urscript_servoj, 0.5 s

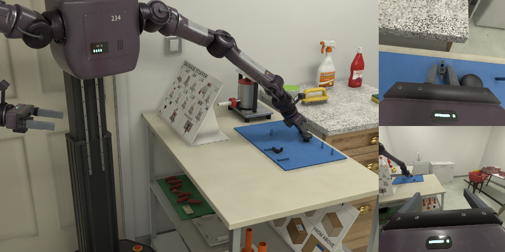R joints -14 118 -63 124 63 41 -113, 340 -282 336, 54 83 -14, 84 -53 12, 110. L joints 29 64 -69 32 -24 -12 -44, 352 818 25, 15 60 -79, 97 -24 0, 23. Torso joints 909. Base. Camera 1532 -673 821, -74 54 -39, 59 81 0
servoj([-0.2495, 2.0612, -1.0931, 2.1679, 1.1032, 0.7124, -1.9683]) # right
rq_move(0) # right
servoj([0.5123, 1.1246, -1.2027, 0.5631, -0.4137, -0.2032, -0.7690]) # left
rq_move(201) # left
set_torso([0.909])
set_base([0.000, 0.000, 0.0000])

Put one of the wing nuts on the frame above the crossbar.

servoj([-0.2495, 2.0615, -1.0948, 2.1681, 1.1050, 0.7132, -1.9688]) # right
servoj([0.4943, 1.2031, -1.1881, 0.6824, -0.4416, -0.2404, -0.7294]) # left
rq_move(232) # left
set_base([0.000, 0.000, 0.0002])
